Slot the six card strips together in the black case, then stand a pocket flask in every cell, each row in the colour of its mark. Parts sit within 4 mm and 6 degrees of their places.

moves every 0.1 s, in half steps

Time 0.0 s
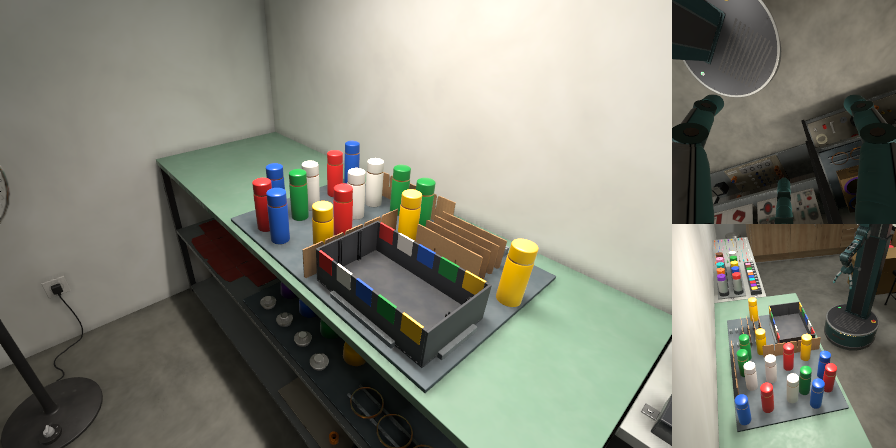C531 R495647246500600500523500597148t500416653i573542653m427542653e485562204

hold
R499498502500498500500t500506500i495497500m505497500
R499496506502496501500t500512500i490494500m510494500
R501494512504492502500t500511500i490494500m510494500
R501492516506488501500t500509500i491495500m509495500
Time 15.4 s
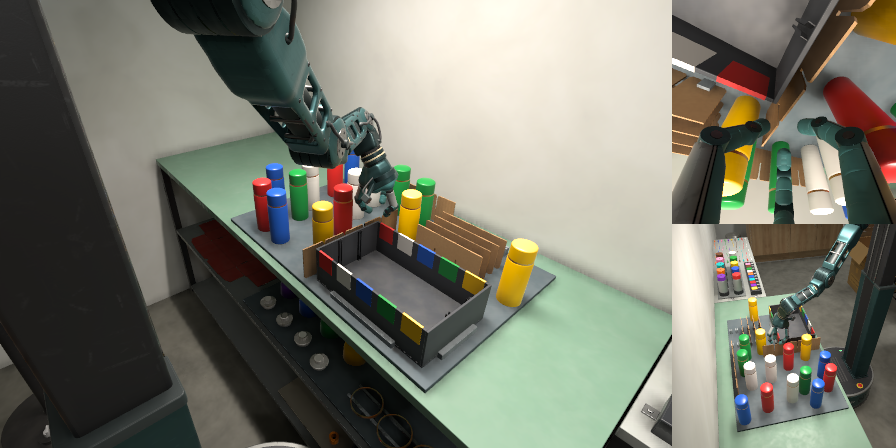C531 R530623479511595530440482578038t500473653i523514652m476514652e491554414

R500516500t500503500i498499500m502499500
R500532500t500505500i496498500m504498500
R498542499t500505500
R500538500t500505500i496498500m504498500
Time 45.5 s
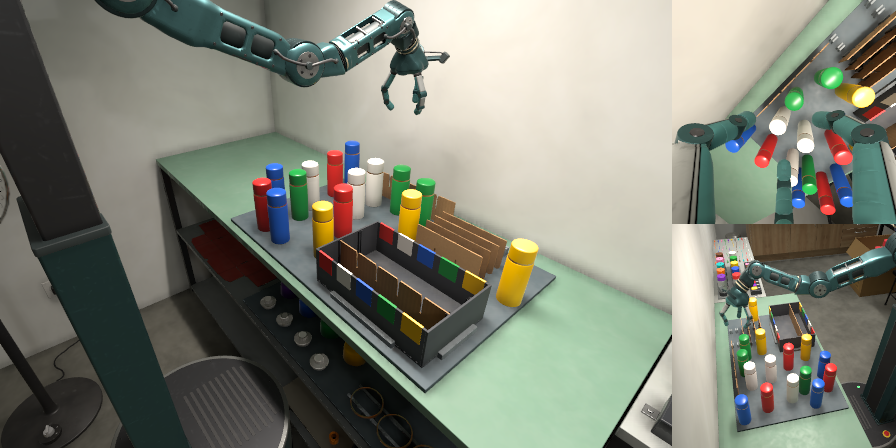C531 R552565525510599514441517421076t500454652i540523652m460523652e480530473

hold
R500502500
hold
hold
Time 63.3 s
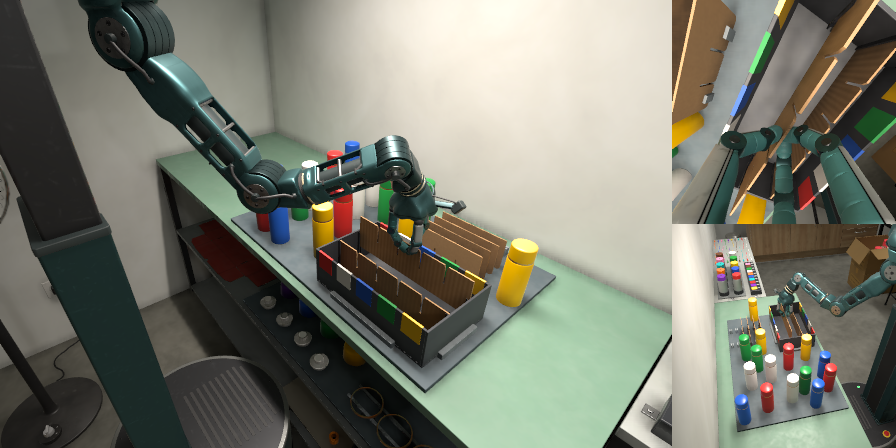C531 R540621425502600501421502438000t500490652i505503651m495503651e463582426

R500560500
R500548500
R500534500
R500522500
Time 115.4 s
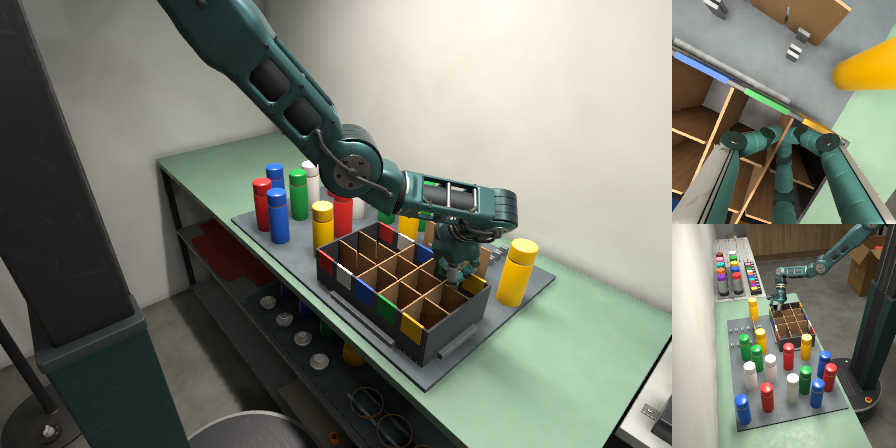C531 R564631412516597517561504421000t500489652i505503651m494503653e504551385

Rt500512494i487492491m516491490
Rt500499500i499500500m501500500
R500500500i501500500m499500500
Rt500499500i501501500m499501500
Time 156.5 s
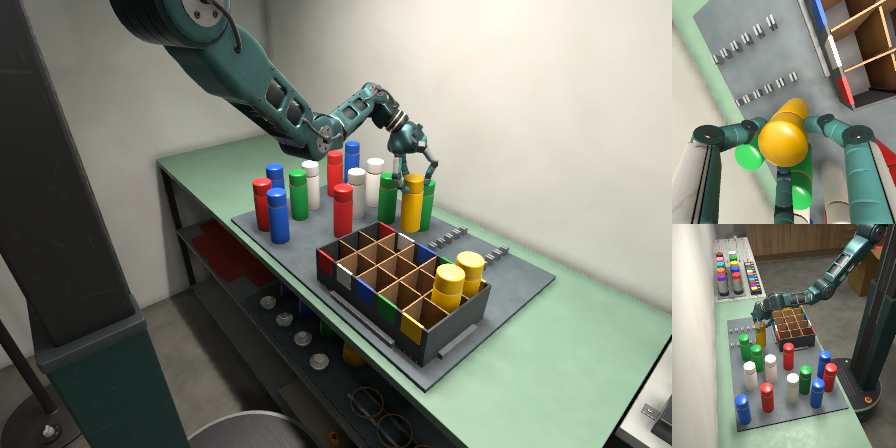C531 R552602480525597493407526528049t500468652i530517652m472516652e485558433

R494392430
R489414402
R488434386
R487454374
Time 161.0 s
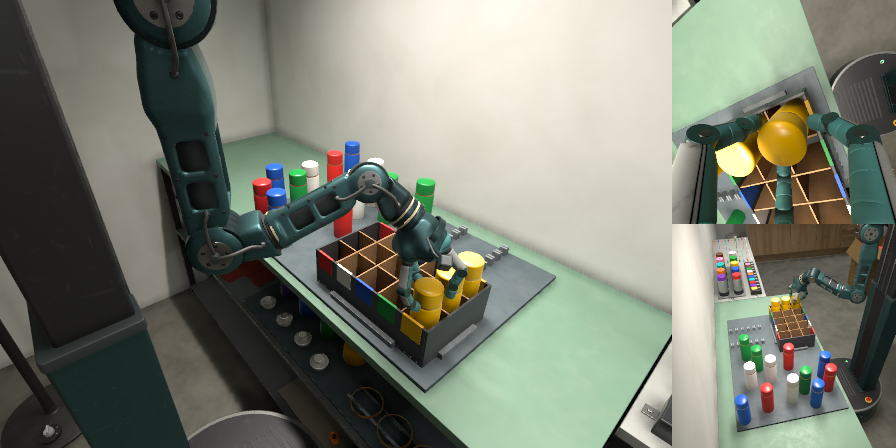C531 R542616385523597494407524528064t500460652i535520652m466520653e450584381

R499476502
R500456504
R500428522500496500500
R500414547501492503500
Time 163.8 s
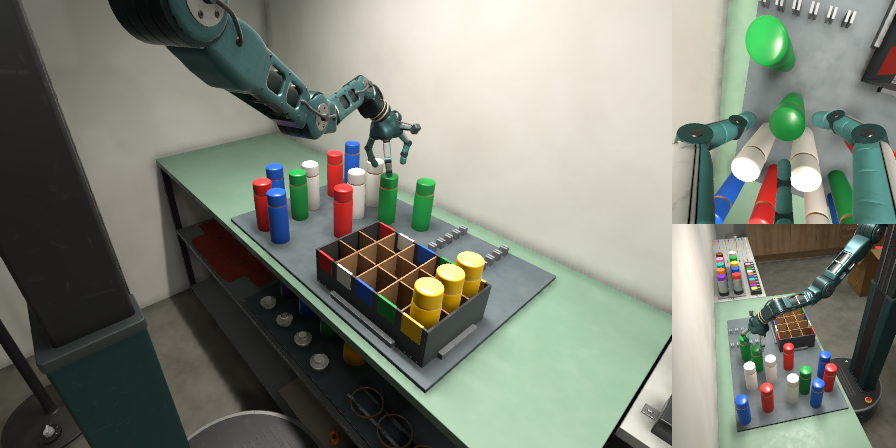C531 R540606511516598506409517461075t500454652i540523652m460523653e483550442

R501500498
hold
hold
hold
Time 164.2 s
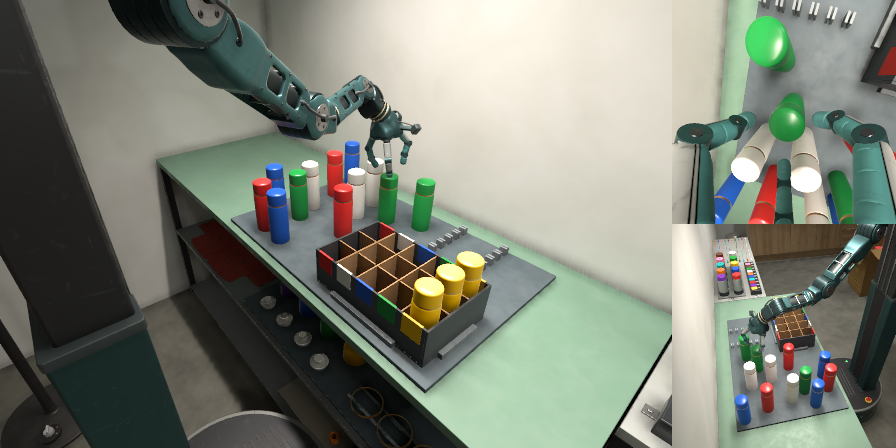C531 R540606511516598506409517461075t500454652i540523652m460523653e483550442

R503522499t500505500i496498500m505497500
R504542500
R503554499i496498500
R502548501t500505500i496498500m505497500
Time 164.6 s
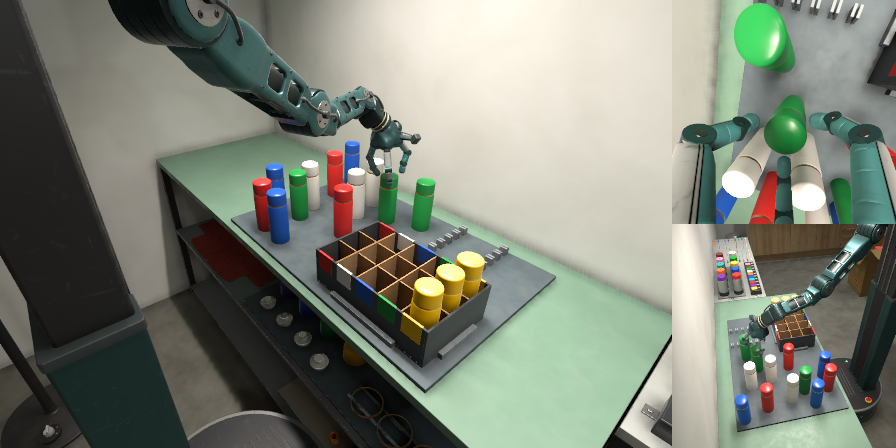C531 R540614511516599506409517461066t500459652i536521652m465520653e484548443

R500534500i496498500m505497500
Rt500504500i496498500m505497500
Rt500504500i496498500m505497500
Rt500504500i496498500m505497500
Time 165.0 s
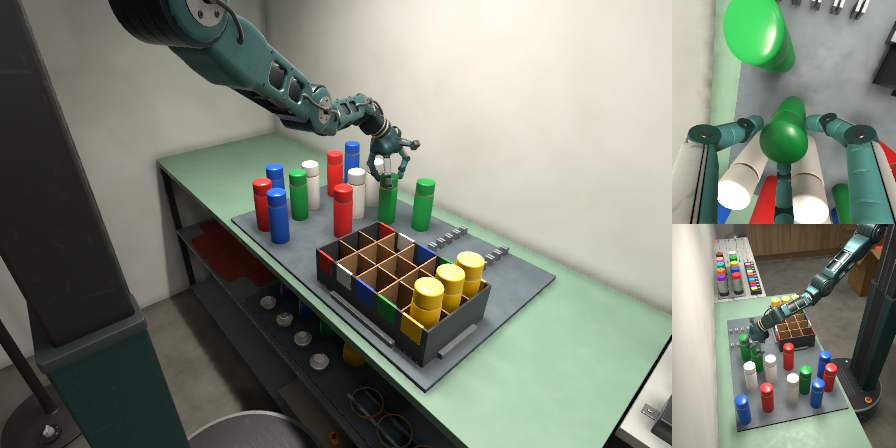C531 R540616511516598506409517461054t500465652i532518652m471517653e484547444

Rt500504500i496498500m505497500
Rt500504500i496498500m501499499
Rt500502499i497498499m504497498
Rt500507498i490494497m512493496
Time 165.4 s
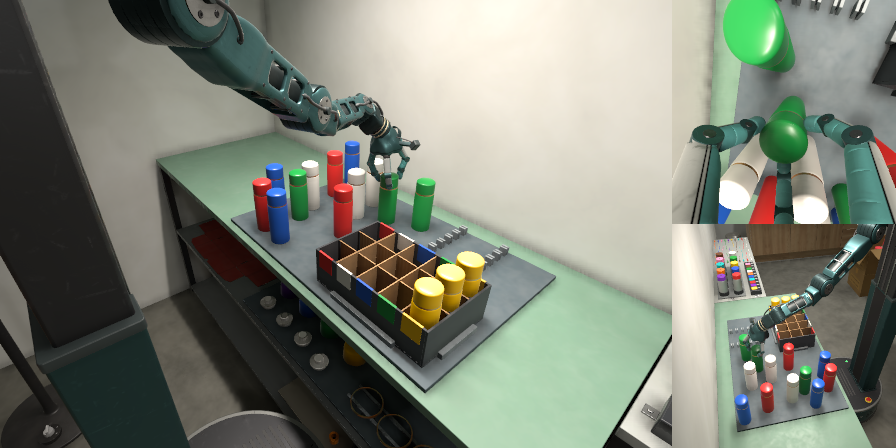C531 R540616511516598506409517461050t500466652i530517653m472516652e484547444

R501498498t500512496i483491494m518489493
R501492498t500514496i482490493m519489492
R501474498
R500454496
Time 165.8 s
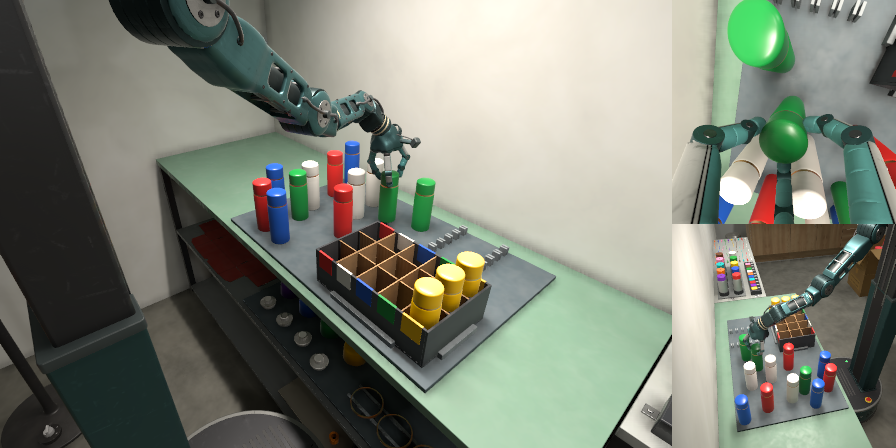C531 R540613511516598506409517461048t500468652i529517652m473515652e484548443

R503430479502502501500
R507412457500504500500
R514420425500508500500
R519440396500510500500
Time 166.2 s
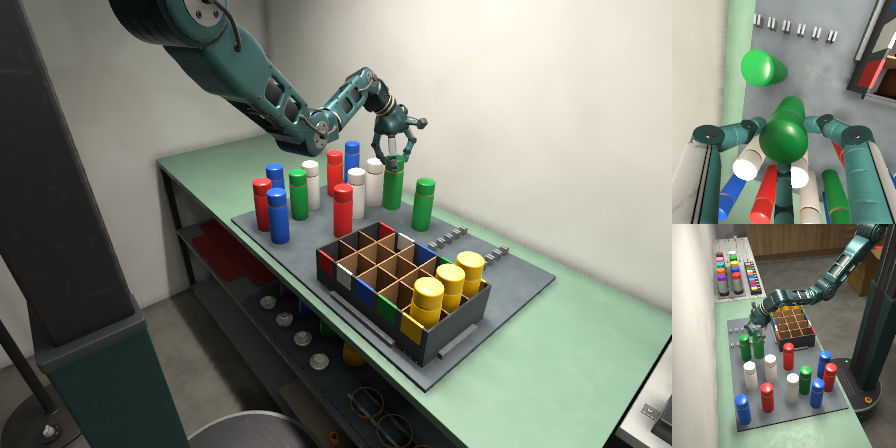C531 R542598500517598506408518465048t500468652i529517652m473515652e483556436

R523464378499512502500
R526472373499514502500
R526480373497516501500
R525480374497514501500
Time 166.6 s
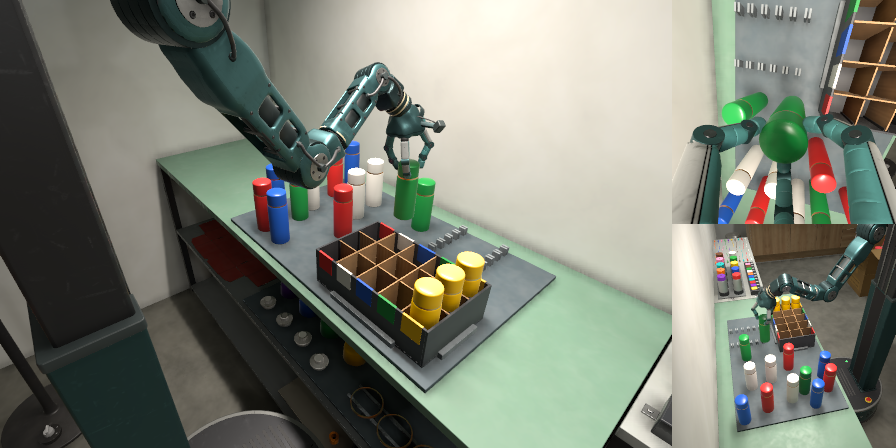C531 R547593474517598505405517474048t500468652i529517652m473515652e483567422

R523480373497514501500
R524480372500514500500
R526480373500514500500
R526480373497514501500
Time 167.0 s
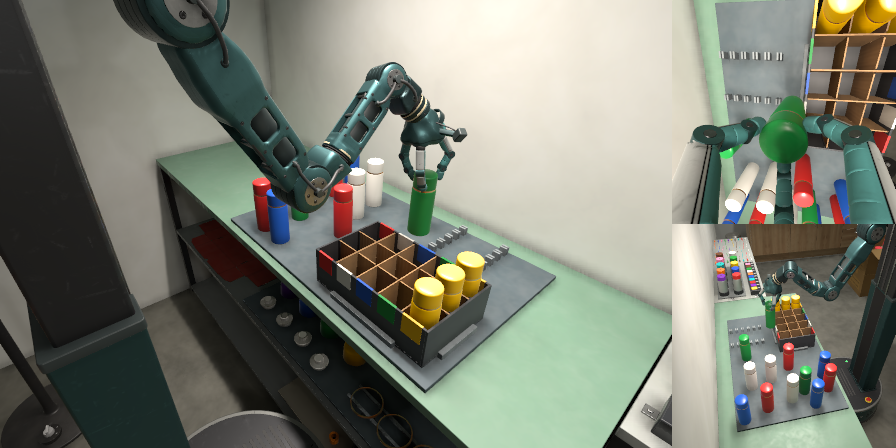C531 R552588448517598504403517483048t500468652i529517652m473515652e483573410

R525480374497514501500
R523482378499514502500
R520488390500514500500
R518496407498512499500
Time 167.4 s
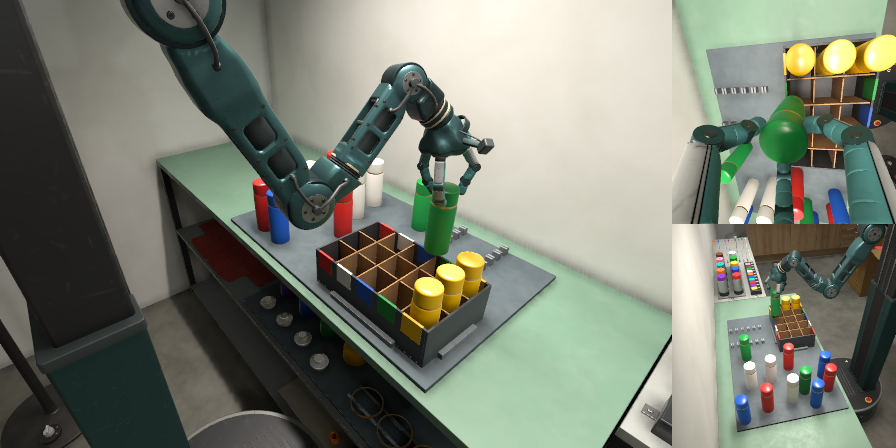C531 R556586425517599502402517492048t500468652i529517652m473515652e485575400

R511514441
R506524469
R502522492
R501508498500502500500
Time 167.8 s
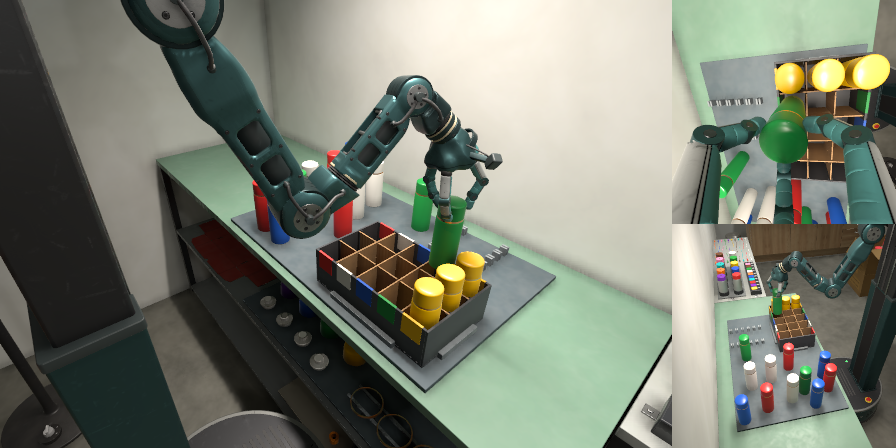C531 R557589418517599501402517494048t500468652i529517652m473515652e483577396

hold
hold
hold
R499518502498500499500
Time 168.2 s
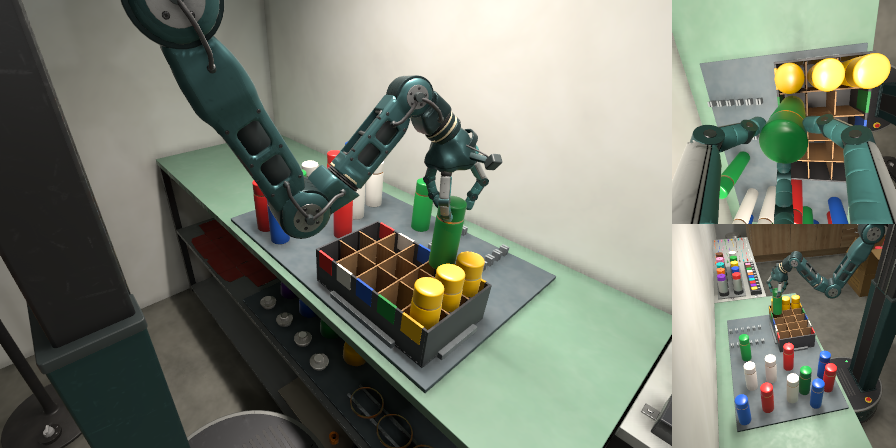C531 R558589418517599501402517495048t500468652i529517652m473515652e483577396

R498544504
R497576501497500501500
R500592500
R498592499
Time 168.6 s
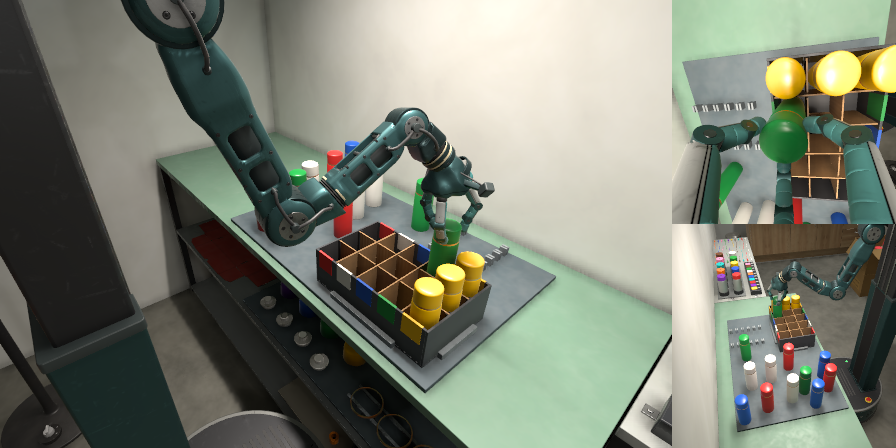C531 R557605419516599499401516494048t500468652i529517652m473515652e477579394

R500574500
R500550500
R500530500
R498512499
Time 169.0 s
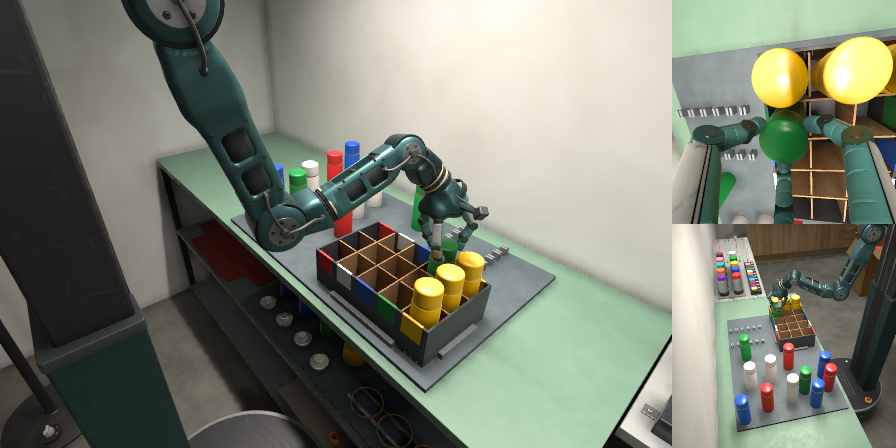C531 R557615419516599500402516494048t500468652i529517652m473515652e473581392

R498504499
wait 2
Rt500507498i491495497m509495497
Rt500499500i499500500m501500500
Ri501500500m499500500
Rt500499500i501501500m499501500
Rt500498500i502501500m498501500
Rt500497500i502501500m498501500
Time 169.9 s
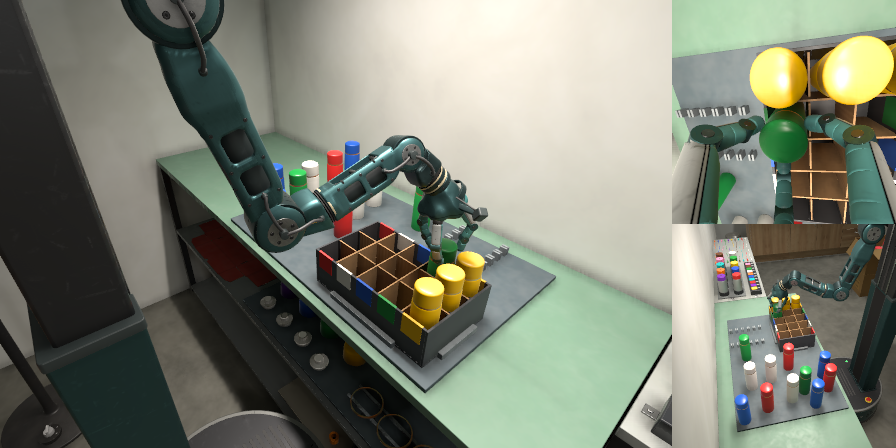C531 R557615419517599500402517494054t500465652i531518653m471517653e473581392

R500498500t500491500i507504500m492505500
R500494500t500490500i508505500m489506500
R499476502
R494456504500498500500
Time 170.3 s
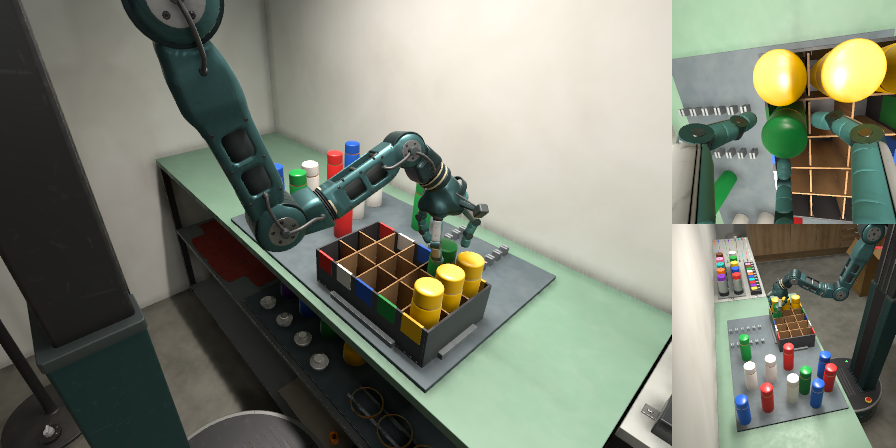C531 R557612419517599500402517494073t500455652i539522653m461522653e473581392

R473442518499496502500
R450442536501492503500t500499500
R420462557500488504500
R398484569497484505500
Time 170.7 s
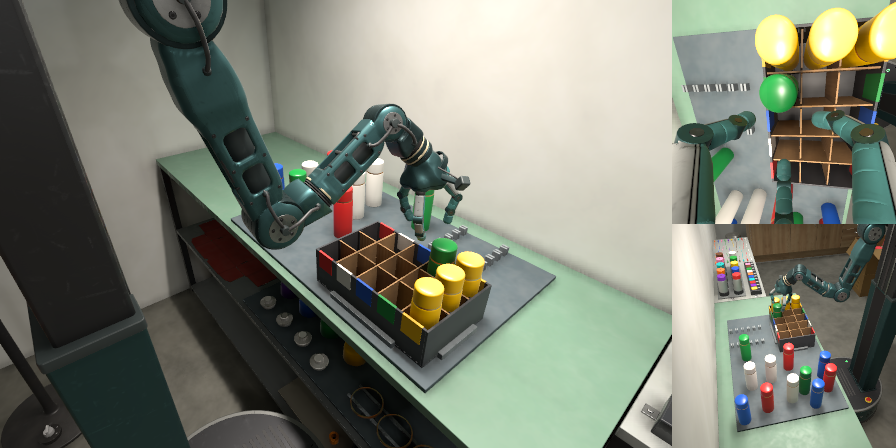C531 R545603427515599501402515488075t500454652i540523653m460523653e472581394

R386498576497482507500
R385500578499482506500
R385502578499482506500
R385502578498482508500
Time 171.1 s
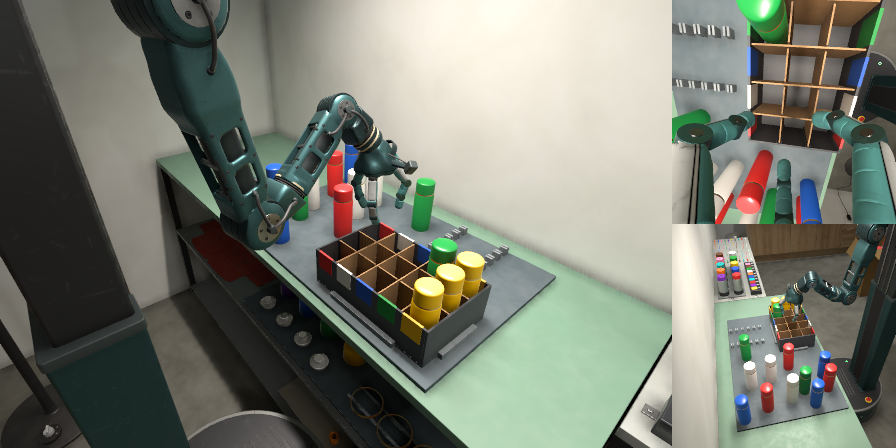C531 R521602443512599501404511475075t500454652i540523653m460523653e463582395

R387502579498482508500
R387500579499482506500
R387500579499482506500
R387500579500484509500
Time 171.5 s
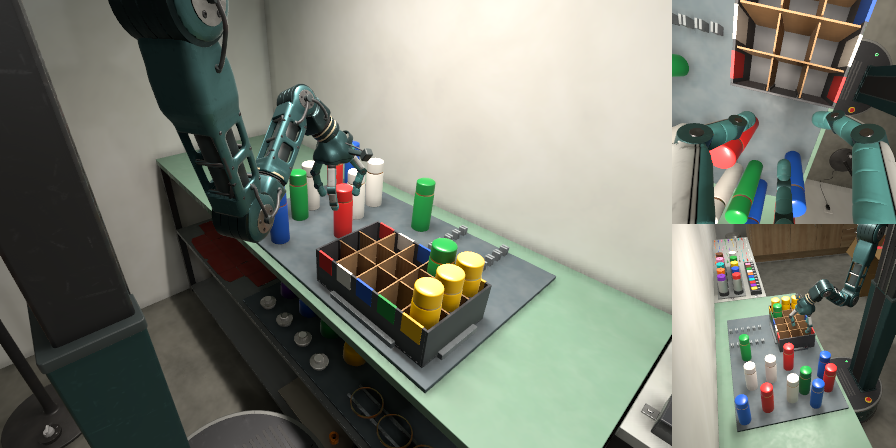C531 R498602459508600501407507463075t500454652i540523653m460523653e458582399

R385502578500484509500
R384500580499482506500
R387500579499482506500
R389500578499482506500
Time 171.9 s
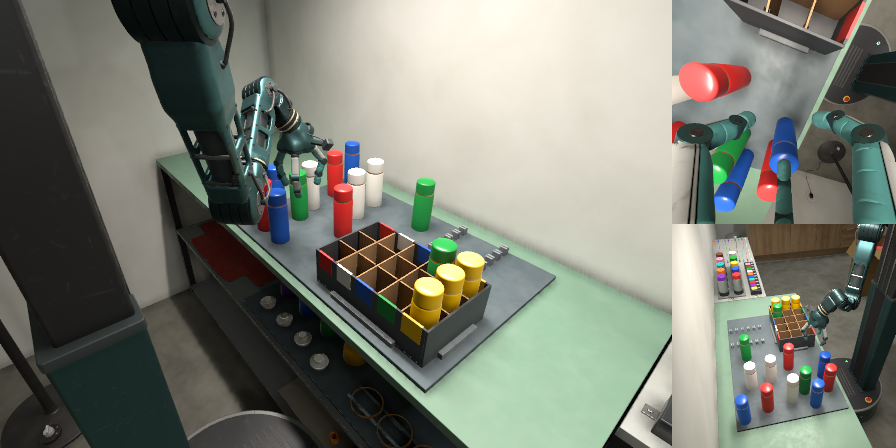C531 R475603475503600500412503452075t500454652i540523653m460523653e454580409

R402502566499484506500
R419504554499486506500
R450514534
R479524516
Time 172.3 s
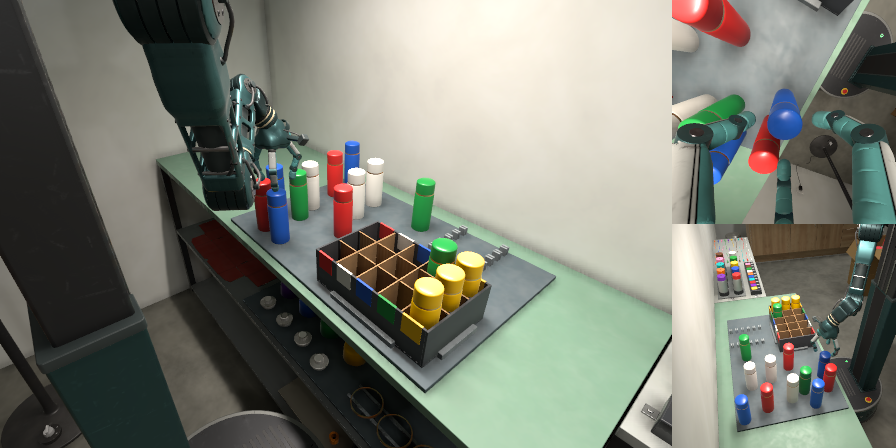C531 R460605485501600500416500445076t500454652i540523653m460523653e449577417

R496522503
R500510500
hold
hold
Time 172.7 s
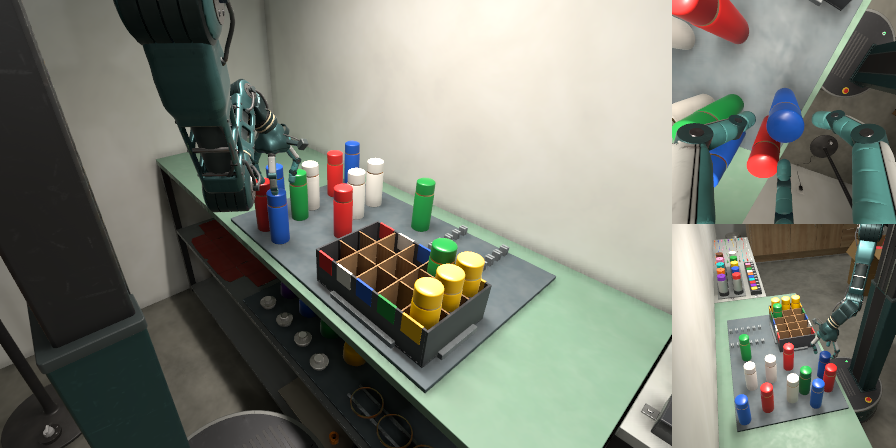C531 R460607485500600500416500445076t500454652i540523653m460523653e449577416

hold
R498516499t500505500i496497500m505497500
R497532496
R497542496t500505500i496497500
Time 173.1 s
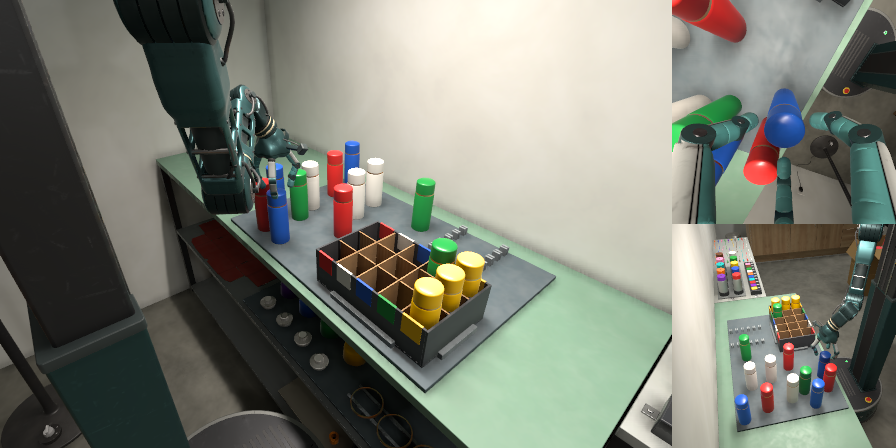C531 R460611485500600500416500446067t500458652i536521653m464521653e449578415

R498538499500498500500t500505500i496497500m505497500
R500524500t500505500i495497500m505497500
R500510500t500505500m505497500
Rt500505500i495497500m505497500
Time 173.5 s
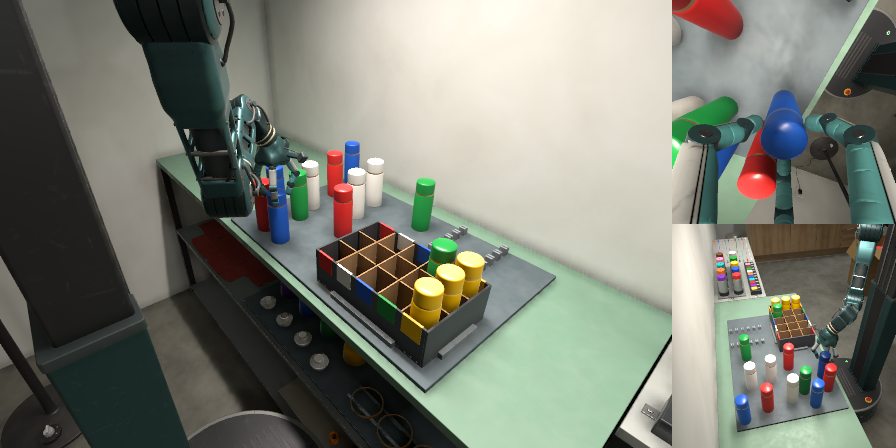C531 R459615485500600500417500445056t500464652i532518653m469518653e449578413

Rt500505500i495497500m505497500
Rt500505500m505497500
Rt500500501i499500500m502499500
Rt500505498i493496497m507496497
Rt500511496i486492494m514492494
R500496500t500515494i481489492m519489492
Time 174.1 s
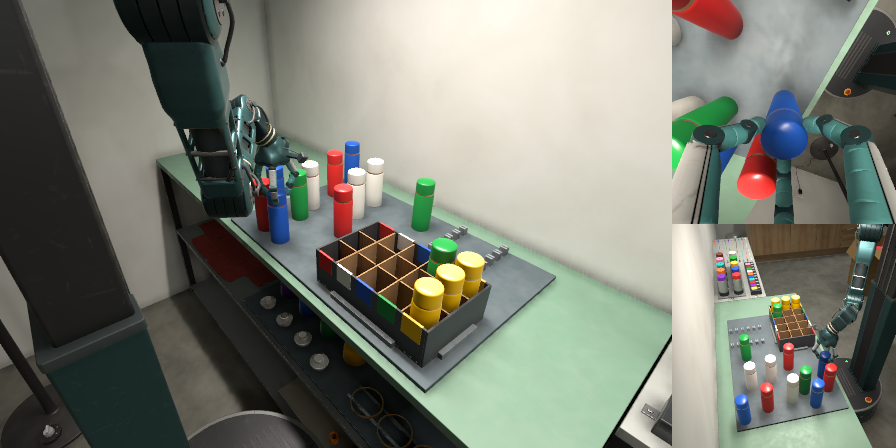C531 R459615485500600500417500445048t500468652i528516652m473516652e449579413

R500490500
R500472500
R501450498
R509416495500502500500
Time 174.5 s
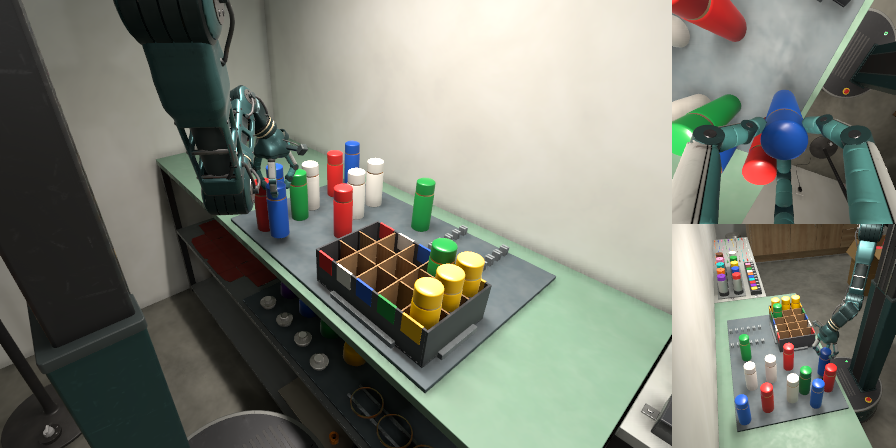C531 R459608484500600500417500445047t500468652i528516652m473515652e449578414

R521392488
R549392472500506500500
R578410453500510500500
R603444438500512500500
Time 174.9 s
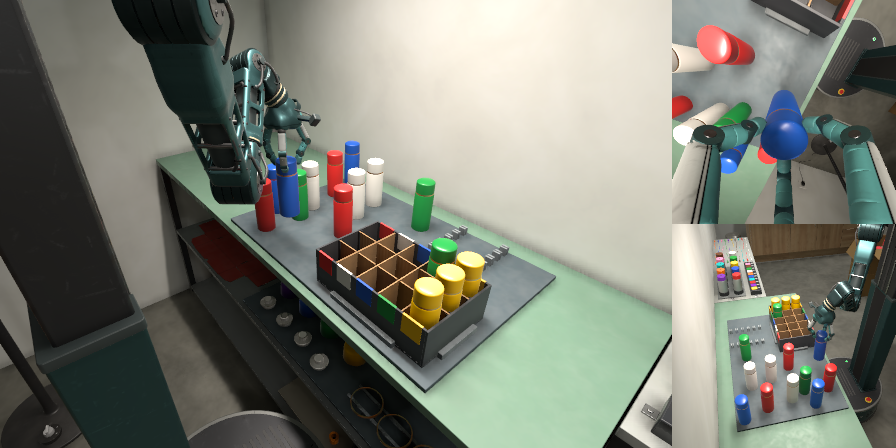C531 R471588478500600501414500449047t500468652i528516652m473515652e452575420

R615472431498512499500
R620494426497514501500
R620500426498514499500
R619502428500514500500
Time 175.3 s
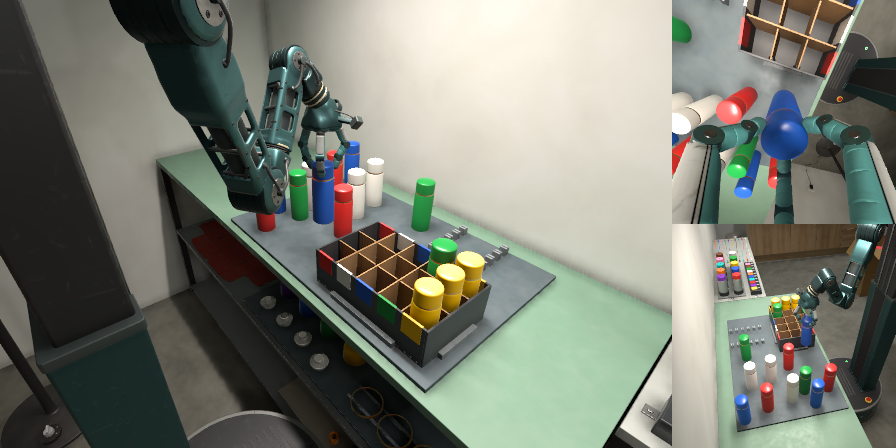C531 R495587463500600500409500457047t500468652i528516652m473515652e462577414

R619502428499514497500
R619502428499514497500
R619502428499512497500
R619500428500512500500
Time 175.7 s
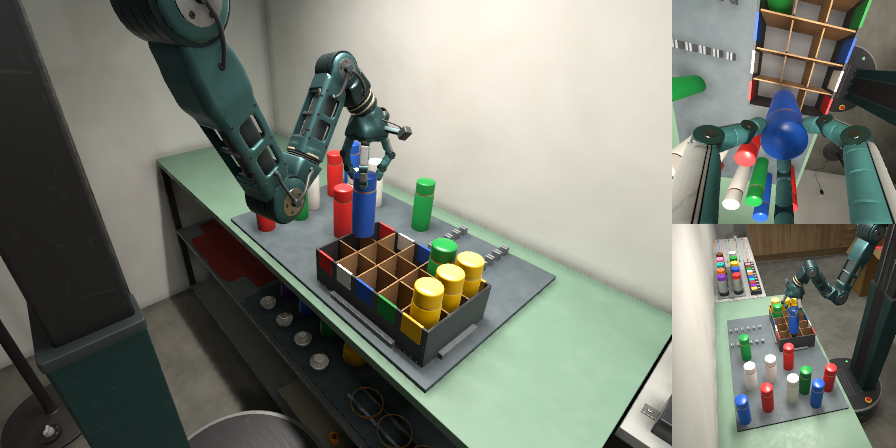C531 R519587448500600500406500466047t500468652i528516652m473515652e472577408

R618500430500514500500
R615500431501514498500
R606502436499512497500
R582500449499510497500
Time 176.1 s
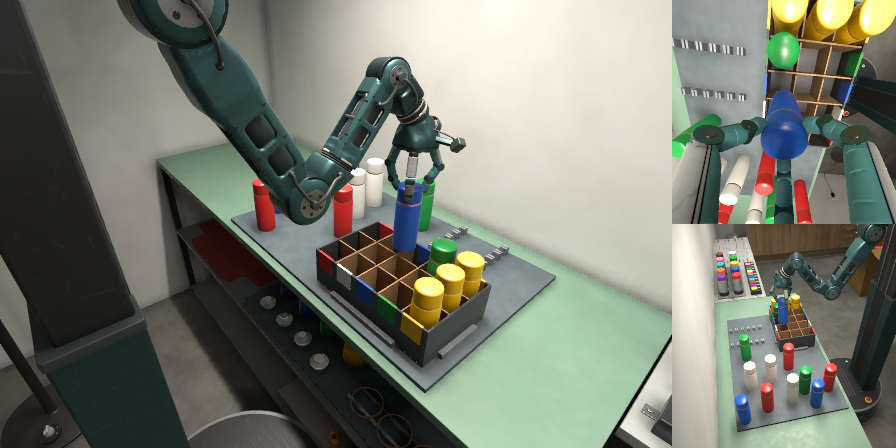C531 R542588434500600500403500475047t500468652i528516652m473515652e483575404

R554500466
R526498483501504498500
hold
R499498502
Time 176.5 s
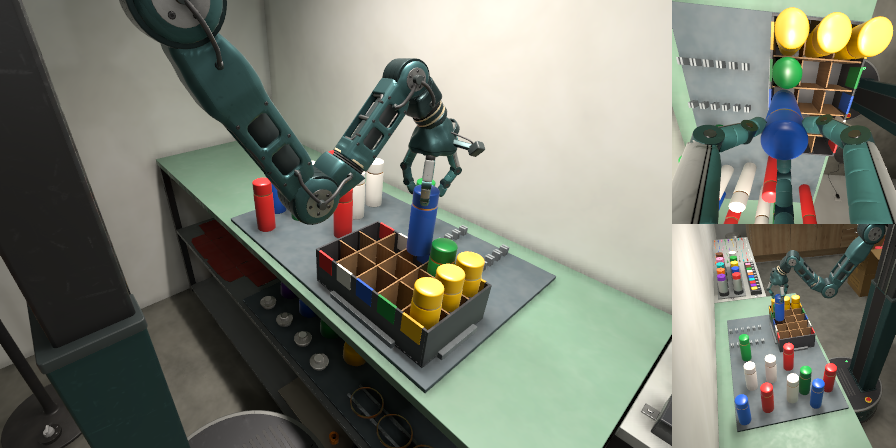C531 R547588431500600500403500477047t500468652i528516652m473515652e487574402

hold
hold
hold
R500520500
R500544500499500502500
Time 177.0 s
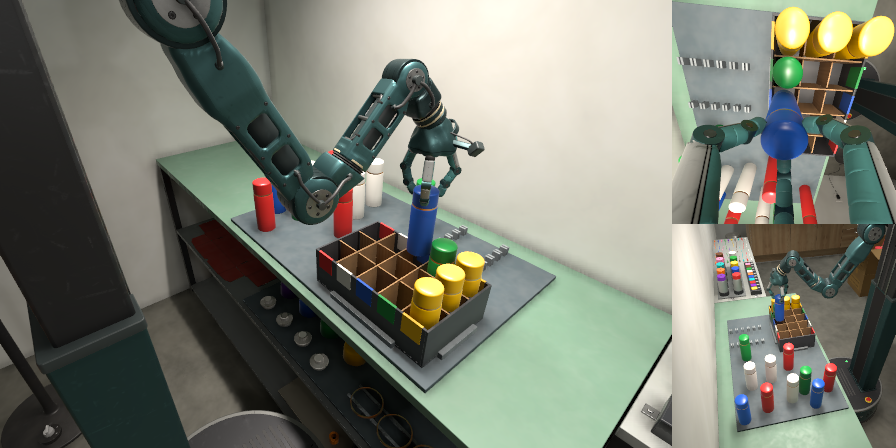C531 R547589431500600500403500477047t500468652i528516652m473515652e486574402

R500574500
R500592500
R498592499
R500576500
